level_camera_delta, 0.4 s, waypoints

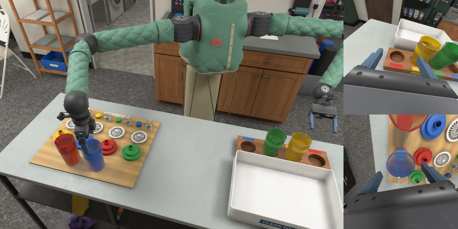R -349 793 696, 0 100 1, -10 -1 100, 105. L 736 834 819, -24 34 -91, -97 0 25, 92. Base. Camera 987, 1 67 74, 100 -1 0

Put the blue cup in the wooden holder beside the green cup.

R501562500 L500500500500500500500 B500500500
